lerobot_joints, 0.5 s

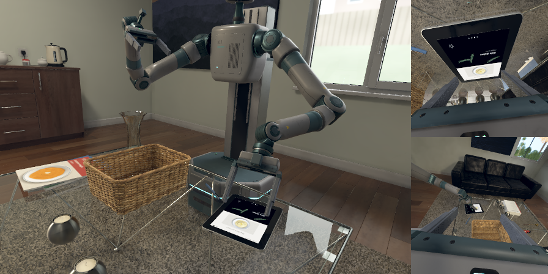R joints 51 27 -20 115 -90 85 -18, 578 -51 526, 16 87 -46, 99 -15 5, 128. L joints 13 50 -30 93 22 -49 46, 645 493 60, 64 13 -75, -20 98 0, 128. Torso joints 477. Camera 1251 831 462, -73 -62 -27, -66 75 5
{"right_j1.pos": 51.3, "right_j2.pos": 27.3, "right_j3.pos": -20.1, "right_j4.pos": 115.1, "right_j5.pos": -90.2, "right_j6.pos": 84.6, "right_j7.pos": -18.3, "right_grip.pos": 100, "left_j1.pos": 13.3, "left_j2.pos": 50.1, "left_j3.pos": -30.2, "left_j4.pos": 93.3, "left_j5.pos": 22.1, "left_j6.pos": -49.5, "left_j7.pos": 45.7, "left_grip.pos": 100, "t1.pos": 476.9}

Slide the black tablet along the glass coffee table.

{"right_j1.pos": 51.3, "right_j2.pos": 27.3, "right_j3.pos": -20.1, "right_j4.pos": 115.1, "right_j5.pos": -90.2, "right_j6.pos": 84.6, "right_j7.pos": -18.3, "right_grip.pos": 100, "left_j1.pos": 13.6, "left_j2.pos": 47.6, "left_j3.pos": -31.0, "left_j4.pos": 88.3, "left_j5.pos": 20.5, "left_j6.pos": -46.3, "left_j7.pos": 44.5, "left_grip.pos": 100, "t1.pos": 476.9}
